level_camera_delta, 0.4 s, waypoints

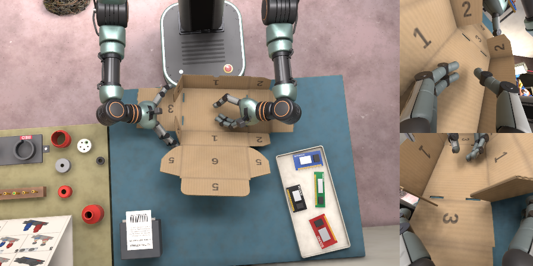R -80 1286 253, 78 62 7, 9 0 -100, 126, tips 0 -102 125, 12 102 129, -12 102 129. L 62 1266 265, -81 57 12, -27 -55 79, 27, tips 0 23 145, 12 -21 147, -12 -21 146. Base. Camera 2161, 0 99 15, 100 0 0

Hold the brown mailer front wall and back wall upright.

R520501516500499500500t500500500i500500500m500500500 L499511503503500500515t500501501i500500500m500470503 B500501500
